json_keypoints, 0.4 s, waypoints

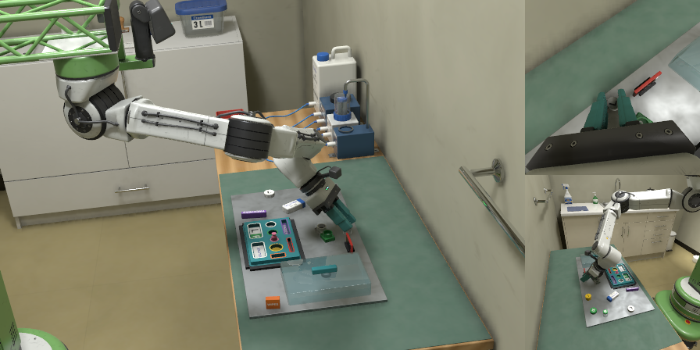R 917 15 843, 59 -33 -74, -48 -88 0, 21. Base. Camera 598 -1555 1861, 6 88 -47, 99 -10 -7
{"arm": {"points": [845.4, 54.2, 931.2, 926.5, 33.4, 842.8, 906.7, -3.0, 843.0]}, "base": [0.0, 0.0, 0.000]}

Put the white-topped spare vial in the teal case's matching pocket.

{"arm": {"points": [845.6, 54.5, 943.7, 926.0, 32.3, 855.4, 907.7, -1.4, 855.5]}, "base": [-0.1, 0.0, 0.000]}
